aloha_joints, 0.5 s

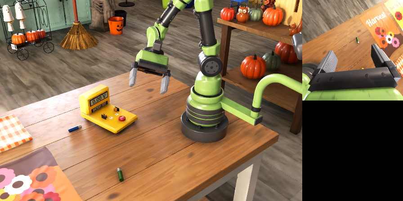R joints 38 6 139 53 59 5, 244 -27 258, 55 49 -68, 82 -47 33, 93. Camera 790 691 737, -53 -68 -51, -79 61 -1
[0.659, 0.097, 2.432, 0.925, 1.031, 0.079, 0.99]

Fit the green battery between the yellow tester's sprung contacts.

[0.416, 0.632, 2.080, 1.080, 0.891, 0.186, 0.72]
